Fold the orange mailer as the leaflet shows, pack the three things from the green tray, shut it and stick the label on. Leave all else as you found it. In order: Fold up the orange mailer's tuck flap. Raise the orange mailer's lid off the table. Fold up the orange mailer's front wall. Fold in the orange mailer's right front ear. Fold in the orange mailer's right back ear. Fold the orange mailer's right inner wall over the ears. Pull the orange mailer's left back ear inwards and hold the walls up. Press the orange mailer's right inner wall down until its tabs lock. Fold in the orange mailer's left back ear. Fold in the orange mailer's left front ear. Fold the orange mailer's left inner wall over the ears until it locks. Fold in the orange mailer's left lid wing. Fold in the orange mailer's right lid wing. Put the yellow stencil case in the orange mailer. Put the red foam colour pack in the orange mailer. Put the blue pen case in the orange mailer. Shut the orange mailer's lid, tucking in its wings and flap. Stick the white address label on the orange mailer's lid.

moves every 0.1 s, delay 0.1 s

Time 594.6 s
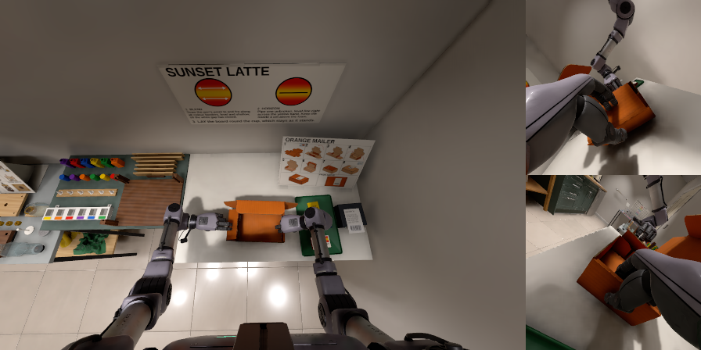C568 R529734270479598501403479491006t516536624i521557625m505557624r488543555l472541551e556652206 L459724271561579499421561502046t515484625i523422625m505423625r489460566l473463559e425648218

L526502498
L525502498
L521502498
L516502499
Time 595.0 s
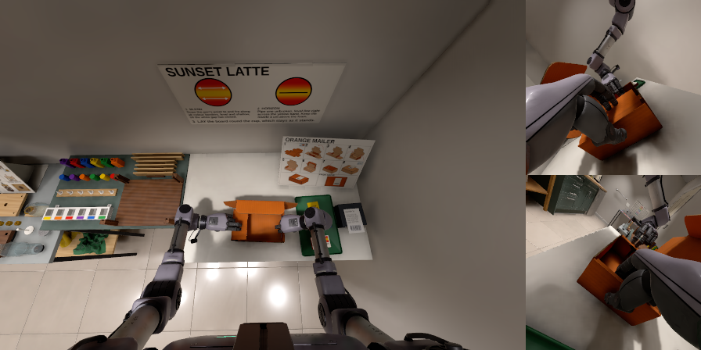C568 R528733271479598501403479491006t516536624i521558625m505557624r488543555l472541551e555652207 L471725271560580499420560502046t515484625i523423625m505423625r489460566l473463559e433650215

L512503499
L507502499
L503501499
hold
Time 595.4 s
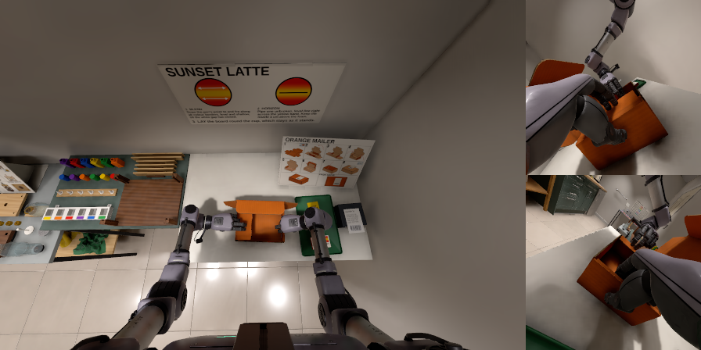C568 R528733271479598501403479491006t516536624i521558625m505557624r488543555l472541551e556652207 L475726271560580499420560502048t515485625i523423625m505422625r489460566l473463559e435651215

Lt500498500
Lt500499500i500502500
L499502500500501503500i500505500
L499503500500501506500
L499504500500500507500t500493499i500502499m500503499
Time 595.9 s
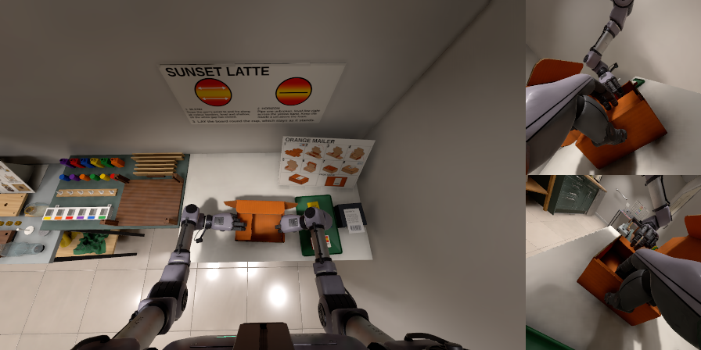C568 R528733271479598501403479491006t516536624i521558625m505557624r488543555l472541551e556652207 L474726272558582499418558502046t515485625i523425625m505422625r489460566l473463559e436651215

L499505499500500507500t500491499i500501500m500504499r500500499l500500499
L499505499500500507500i500502500r500500498l500500498
L500505499500500507500i500504500m500503500
L499505499500500507500i500506500m500504500r500500498
